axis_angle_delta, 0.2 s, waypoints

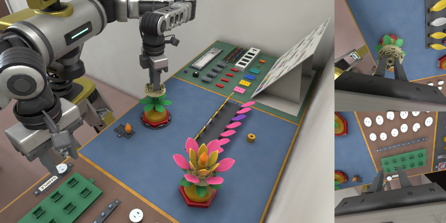R 300 -330 237, 0 0 -100, -21 -98 0, 38. L 309 88 163, -1 0 -100, 75 -66 0, 21. Base. Camera 607 -522 633, -28 69 -66, 92 39 1

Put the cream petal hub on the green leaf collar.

right position: 0.0 0.0 0.0
left position: 0.0 0.0 -0.5; gripper: 1.7
